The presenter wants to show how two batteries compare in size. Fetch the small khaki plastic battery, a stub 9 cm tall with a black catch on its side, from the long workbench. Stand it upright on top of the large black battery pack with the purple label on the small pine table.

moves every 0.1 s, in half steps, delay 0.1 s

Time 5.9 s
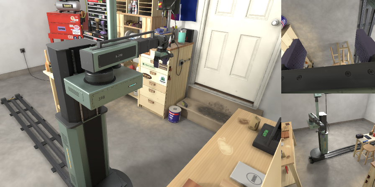C528 R541619585500600500432500427094e526570565

hold
R526500488499500498500
R566500470495500495500
R590500458493500494500
R593500453493500494500
R592498450494500492500
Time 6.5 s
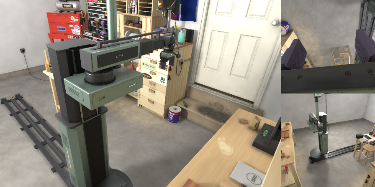C528 R558619577504600496432500427094e539570560

R591498448494498492500
R589498445494498492500
R588498441492500492500
R587498438492500492500
R585498438494500492500
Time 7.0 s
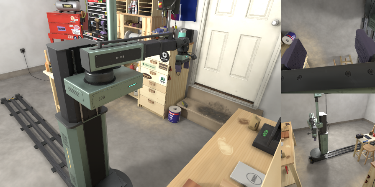C528 R583619561510599490433500426094e558570551

R582498435494500492500
R580496433494500492500
R579496430493500494500
R577496430493500494500
R575496427494498492500
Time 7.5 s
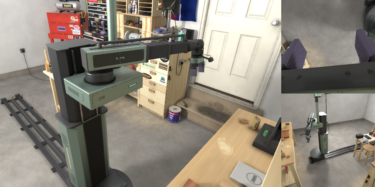C528 R605618543516598485433500426094e576570538

R572496424492498492500
R571496422492500492500
R569496419494500492500
R565494418494500492500
R564494418494500492500
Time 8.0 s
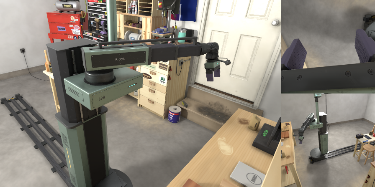C528 R625617521523595480433500425094e590570522

R548496438495500495500
R522498473
hold
hold
R505500495
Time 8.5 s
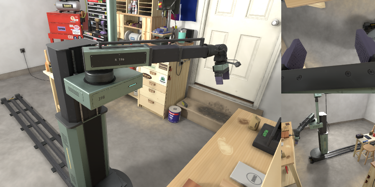C528 R631616513525594478433500425094e595570516

R533500471
R560500448498498499500
R573500435
R572498432499498498500
R569498429
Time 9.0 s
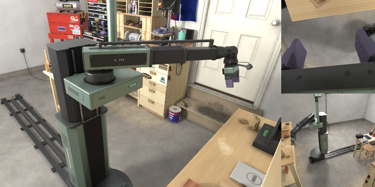C528 R646616500526594477434500425094e609570505

R562498432499498498500
R538498458
hold
hold
R500500500
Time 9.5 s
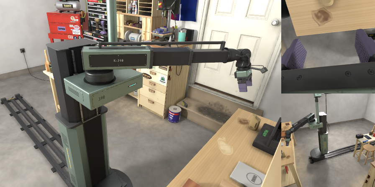C528 R655616491527594477435500424094e617570498

hold
hold
R498502501
R499510502e498510501
R500522500e499522502
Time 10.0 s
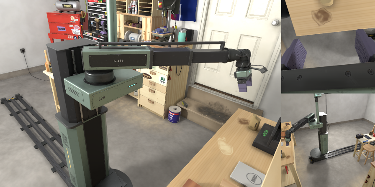C528 R655616490527594477435500424094e617571497

R500534500e499534502
R500544500e500540500
R500552500e502544499
R500554500e502544499
R500554500e502542499
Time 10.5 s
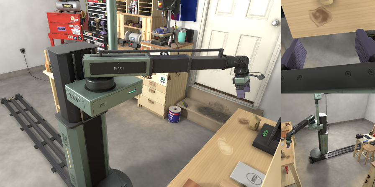C528 R655628490526594478435500424094e617582497

R500556500e502542499
R500554500e500542500
R500552500497500497500e500542500
R500554500e500542500
R500554500e500542500
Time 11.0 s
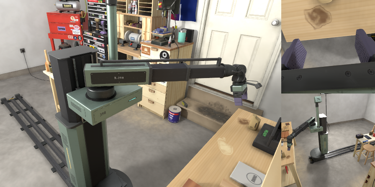C528 R655641490526594477435500424094e617595497

R500556500e501542498
R500556500e501542498
R500554500e500542500
R500554500e500542500
R500554500e500542500
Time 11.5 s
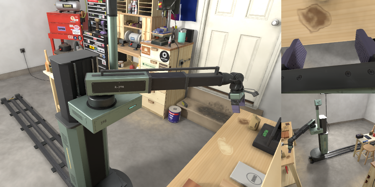C528 R655653490526594477435500424094e617607497

R500552500e500542500
R500546500e498542501
R500534500e497536503
R500518500e498520501
hold
